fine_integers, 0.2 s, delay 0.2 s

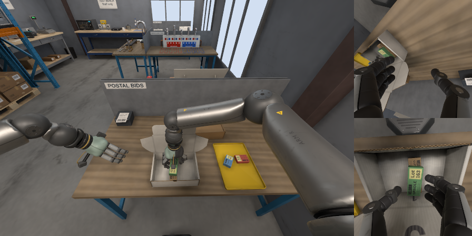R 489 4 110, 0 0 -100, -2 100 0, 50, tips 0 -34 145, 23 34 147, 0 33 146, -23 33 147. L 494 282 216, 28 -42 -86, 64 75 -16, 79, tips 0 49 145, 23 -48 146, 0 -48 146, -23 -48 147. Base. Camera 139 1 743, 75 -2 -67, -3 -100 0
48881,440,11037,-326,31408,38,4953,0,-3447,14491,2303,3406,14682,0,3276,14643,-2303,3335,14670,49424,28161,21599,8699,25423,-4467,7933,0,4939,14477,2303,-4770,14639,0,-4765,14648,-2303,-4806,14685,0,0,0

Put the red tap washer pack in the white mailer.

47316,-4894,14766,-1171,31200,386,5707,0,-3943,14490,2303,3842,14681,0,3790,14640,-2303,3790,14669,49432,28150,21596,8695,25428,-4464,7975,0,4924,14470,2303,-4783,14639,0,-4739,14645,-2303,-4781,14684,-8,4,-2
